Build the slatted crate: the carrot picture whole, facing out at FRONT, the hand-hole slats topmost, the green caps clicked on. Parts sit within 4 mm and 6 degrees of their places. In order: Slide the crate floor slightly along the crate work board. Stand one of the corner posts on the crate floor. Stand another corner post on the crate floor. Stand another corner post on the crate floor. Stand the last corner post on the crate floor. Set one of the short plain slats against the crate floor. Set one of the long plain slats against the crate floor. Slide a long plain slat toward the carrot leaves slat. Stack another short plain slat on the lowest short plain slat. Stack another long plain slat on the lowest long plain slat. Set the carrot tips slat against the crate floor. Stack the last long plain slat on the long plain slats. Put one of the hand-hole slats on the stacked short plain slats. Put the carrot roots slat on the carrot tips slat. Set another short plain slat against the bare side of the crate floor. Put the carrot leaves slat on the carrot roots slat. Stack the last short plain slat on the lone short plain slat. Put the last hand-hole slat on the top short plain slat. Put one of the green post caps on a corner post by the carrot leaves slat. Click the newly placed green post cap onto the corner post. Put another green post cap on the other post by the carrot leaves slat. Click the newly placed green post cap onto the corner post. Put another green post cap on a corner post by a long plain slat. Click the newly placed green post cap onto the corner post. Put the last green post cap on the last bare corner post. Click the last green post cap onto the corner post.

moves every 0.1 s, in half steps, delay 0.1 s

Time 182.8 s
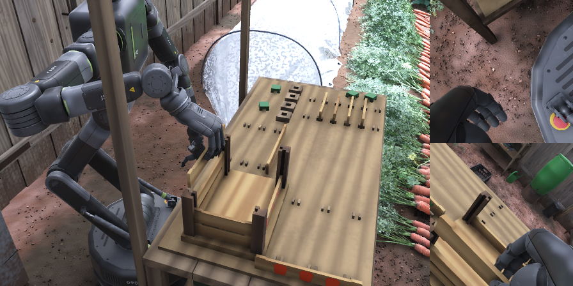C535 R494654461503600498599497484003t515537624i521557625m504554625r487550621l472553609e392619454 L466816647436576512425435515042t515482625i521425625m504425625r488424622l473422609e457691664

hold
R502502502504498502500
R504506502
R504510500502498502500
R502512502
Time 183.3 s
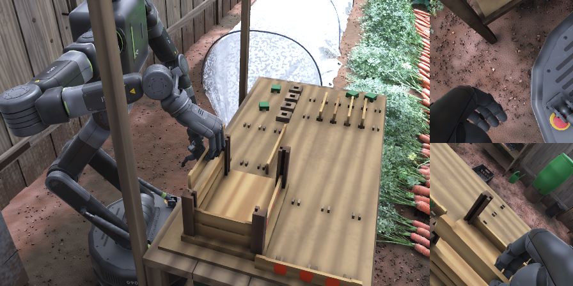C535 R494655461502600500599498485003t515537624i521557625m504554625r487550621l472553609e393619454 L466816647436576512425435515042t515482625i521425625m504425625r488424622l473422609e457691664

R500512502
R500512502
hold
hold
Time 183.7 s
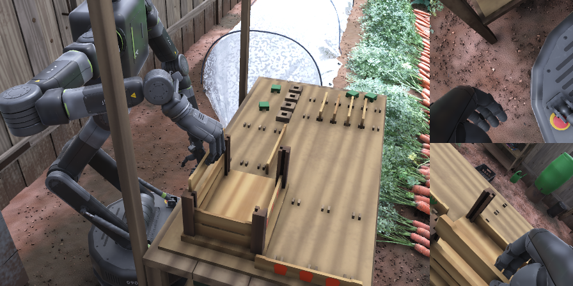C535 R494658461502600501599498486003t515537624i521557625m504554625r487550621l472553609e392619454 L466816647436576512425435515042t515482625i521425625m504425625r488424622l473422609e457691664

hold
R502508502
R502520502
R502530502
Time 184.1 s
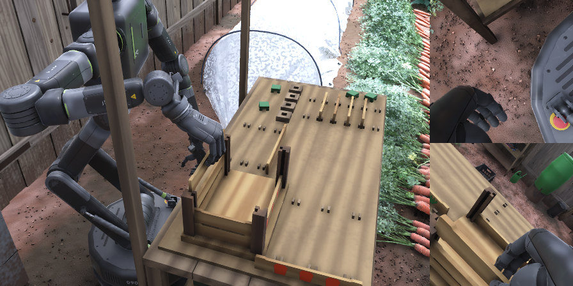C535 R494659461502600501599498486003t515537624i521557625m504554625r487550621l472553609e392619454 L466816647436576512425435515042t515482625i521425625m504425625r488424622l473422609e457691664

R502532504
R502528502
R502520502t498509497i499494498m500498499r501498499
Rt499503499i500498499m500499499r500499500
